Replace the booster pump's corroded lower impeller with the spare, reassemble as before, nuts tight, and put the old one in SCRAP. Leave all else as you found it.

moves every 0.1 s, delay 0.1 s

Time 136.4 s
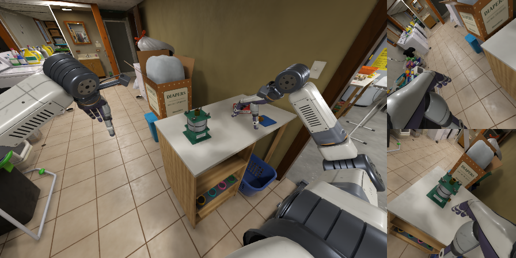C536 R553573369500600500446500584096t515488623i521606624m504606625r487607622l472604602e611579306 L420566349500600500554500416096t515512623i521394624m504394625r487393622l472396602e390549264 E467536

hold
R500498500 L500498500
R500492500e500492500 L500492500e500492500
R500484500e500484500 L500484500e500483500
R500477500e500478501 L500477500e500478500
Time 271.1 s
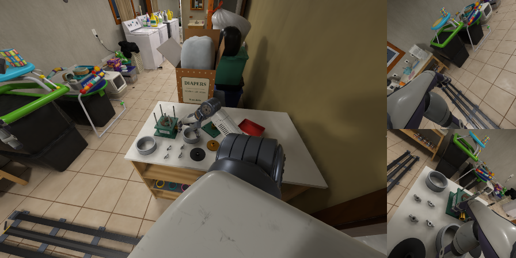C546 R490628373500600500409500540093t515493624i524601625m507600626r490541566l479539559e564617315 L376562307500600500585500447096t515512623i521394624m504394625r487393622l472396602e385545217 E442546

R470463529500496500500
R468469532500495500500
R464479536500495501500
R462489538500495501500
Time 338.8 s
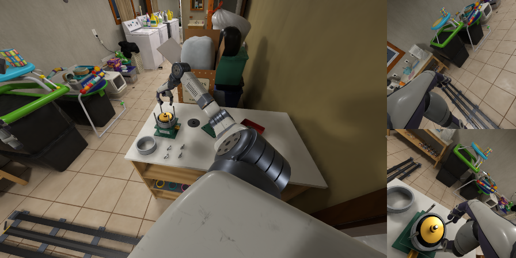C546 R459608413500600500404500528043t515518624i523575625m506576625r490539565l479539560e531595353 L376562307500600500585500447096t515512623i521394624m504394625r487393622l472396602e385545217 E442546

R548512518500511500500
R544524517500509500500
R538536514500507500500
R531544512500506499500
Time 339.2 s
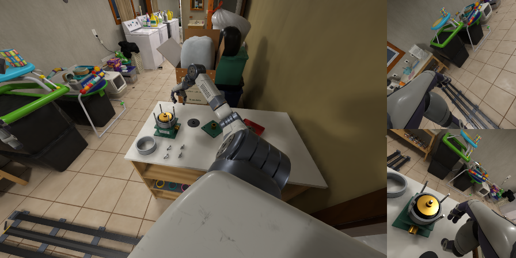C546 R478614420500600500409500541043t515518624i523575625m506576625r490540566l479539560e542597350 L376562307500600500585500447096t515512623i521394624m504394625r487393622l472396602e384545217 E442546

R526547511500505499500
R525549510500505500500
R524547509500505500500
R522541508500505499500
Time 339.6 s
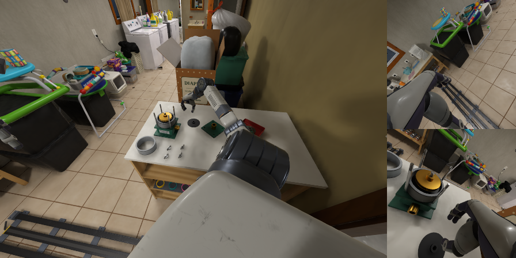C546 R491633425500600499412500548043t515518624i523575625m506576625r490540566l479539560e546603344 L376562307500600500585500447096t515512623i521394624m504394625r487393622l472396602e385545217 E442546

R518534507501504499500
R510519504501502500500
R503507501
hold
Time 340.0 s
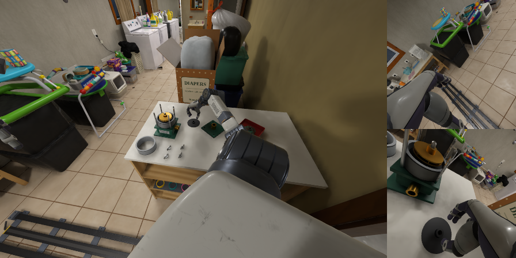C546 R498647427500600500415500553043t515518624i523575625m506575625r490540566l479539560e547606341 L376562307500600500585500447096t515512623i521394624m504394625r487393622l472396602e384545217 E442546

hold
hold
R500510500t500504500i500495500m500495500
R500520499
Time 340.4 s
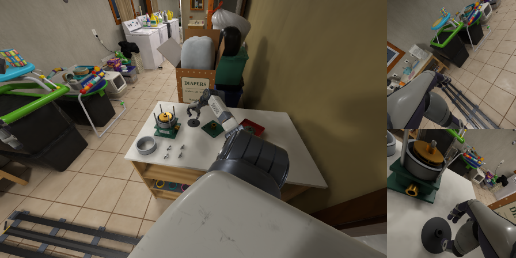C546 R498647427500600500415500553043t515518624i523575625m506575625r490540566l479539560e547606341 L376562307500600500585500447096t515512623i521394624m504394625r487393622l472396602e385545217 E442546

R500523499t500504500i500495500m500495500
R500520500t500504500i500495500m500495500
R500516500i500495500m500495500
R500512499t500503500i500495500m500495500
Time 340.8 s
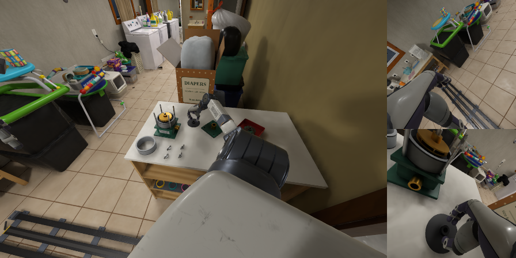C546 R498656427500600500415500553031t515523624i523569625m506569625r490540566l479539560e545608340 L376562307500600500585500447096t515512623i521394624m504394625r487393622l472396602e385545217 E442546

R500506500t500503500i500495500m500495500
R500502500t500504500i500495500m500495500
Rt500504500i500495500m500495500
Rt500504500i500495500m500495500
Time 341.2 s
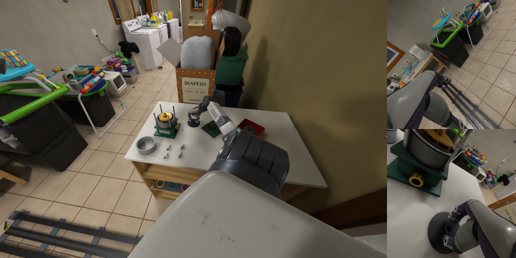C546 R498659427500600500415500553021t515526624i524562625m506562625r490540566l479539560e545609339 L376562307500600500585500447096t515512623i521394624m504394625r487393622l472396602e385545217 E442546

Rt500499500i500499500m500495500
Rt500505499i500497499m500498499
Rt501514496i499494497m500496497r500501498l501501498
Rt502521494i498491497m500494496r500500497
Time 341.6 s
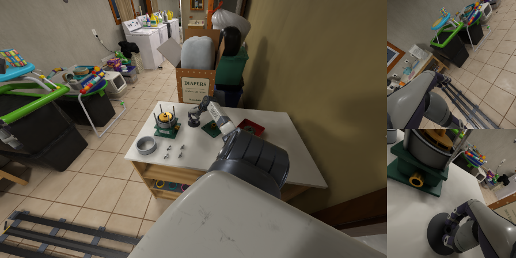C546 R498659427500600500415500553018t515526624i524560626m506559626r490540566l479539560e545609339 L376562307500600500585500447096t515512623i521394624m504394625r487393622l472396602e385545217 E442546

Rt502516496i499493498m500495498l501500497
Ri499492498m499494498r500500497l500500497
R499498500r500500497
R499490500t501514496i498491497r500500497l500500498
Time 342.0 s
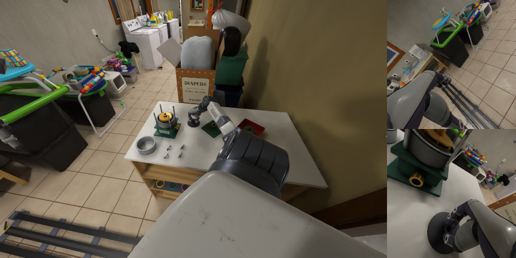C546 R498659427500600500415500553015t515529624i524560626m506559625r490540562l479539556e545609339 L376562307500600500585500447096t515512623i521394624m504394625r487393622l472396602e385545217 E442546

R499479500r500500497l500501498
R496469498500499500500
R491461496500498500500m500494497r500501498l500501498
R485456494500497500500
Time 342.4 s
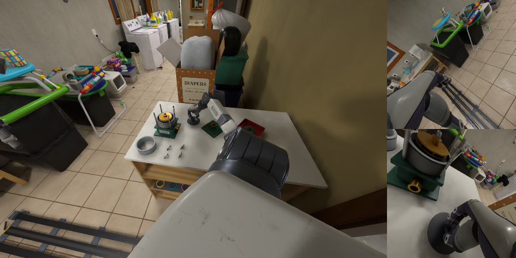C546 R498651426500600500415500552015t515529624i524560626m506559625r491540559l479540554e546608340 L376562307500600500585500447096t515512623i521394624m504394625r487393622l472396602e385545217 E442546

R482454493500496500500
R480451493500496500500r499501499l500501498
R480452493499496500500
R480453492499496500500
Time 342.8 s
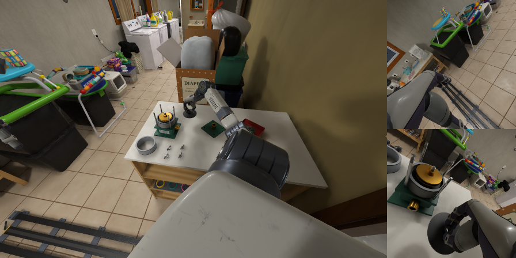C546 R490632424500600501412500548015t515529624i524560626m506559625r490541557l478541552e547603344 L376562307500600500585500447096t515512623i521394624m504394625r487393622l472396602e385545217 E442546

R478455491500496500500r500501499
R471460489500494500500
R464470487499493500500e479490512
R457482484499491501500e474496509
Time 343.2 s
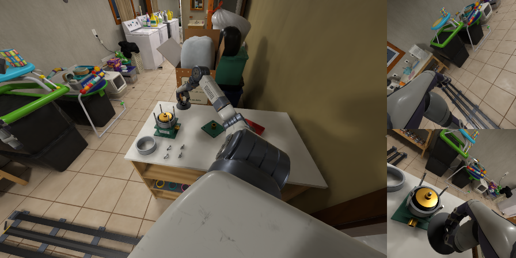C546 R480613420501600500409500542015t515529624i524560626m506559625r490542556l478542551e543596350 L376562307500600500585500447096t515512623i521394624m504394625r487393622l472396602e384545217 E442546

R453492482500490501500e472500506
R455498483500490500500
R461502485500492500500
R471510489500494500500
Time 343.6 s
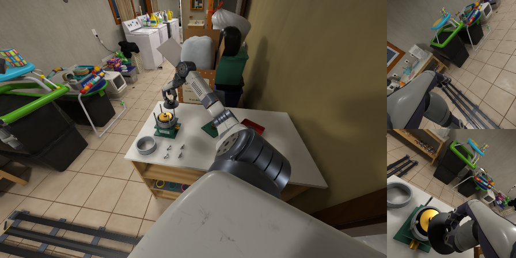C546 R462608413501600500404501529015t515529624i524560626m506559625r490542556l478542551e532595353 L376562307500600500585500447096t515512623i521394624m504394625r487393622l472396602e385545217 E442546

R482518493500496501500
R492524497
R498525499
R501516500
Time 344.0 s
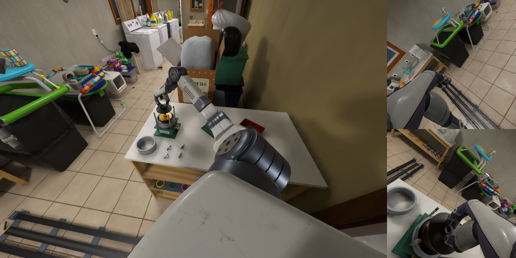C546 R453614410500600500403500523015t515529624i524560626m506559625r490542556l478542551e527598352 L376562307500600500585500447096t515512623i521394624m504394625r487393622l472396602e385545217 E442546

R501506500
R500500500
hold
hold
R500502500
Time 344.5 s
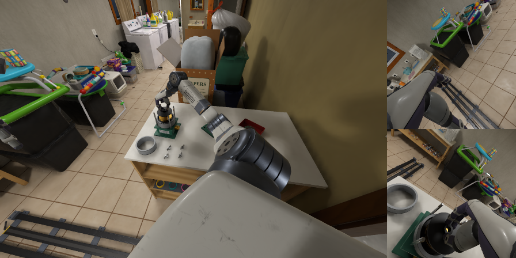C546 R453619410500600500403500523015t515529624i524560626m506559625r490542556l478542551e528599351 L376562307500600500585500447096t515512623i521394624m504394625r487393622l472396602e385545217 E442546

R499505500
R499506500
R499506500
R500506500
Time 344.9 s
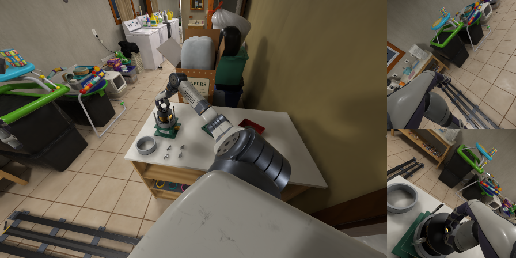C546 R452620410500600500403500523015t515529624i524560626m506559625r490542556l478542551e527600350 L376562307500600500585500447096t515512623i521394624m504394625r487393622l472396602e385545217 E442546

R500506500
R500506500
R500505500
R500504500
